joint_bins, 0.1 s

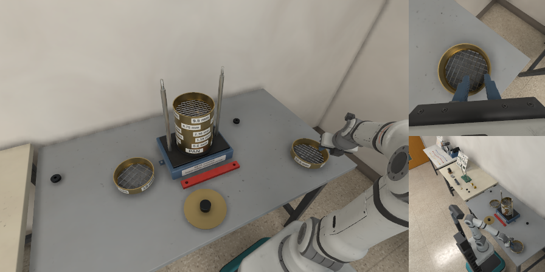R joints 58 -12 139 11 25 -17, 277 -314 865, 33 -37 -87, -76 -65 -1, 30. Torso joints 278. Base. Camera 68 422 1489, 59 -40 -70, -53 -85 3

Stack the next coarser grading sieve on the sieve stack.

133 132 128 137 125 115 69 128 128 128 128
